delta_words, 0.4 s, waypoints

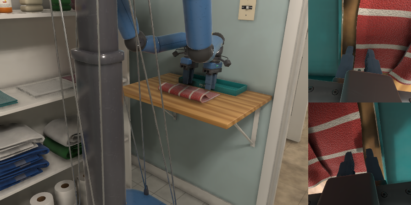R 278 415 1341, -6 100 -6, 70 9 71, 25. L 178 415 1436, -6 100 -6, -70 -8 -71, 24. Base. Camera 447, 0 35 94, 100 -1 0

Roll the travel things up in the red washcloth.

R down 17 tipaway 0 L down 17 tipright 1 B499500500
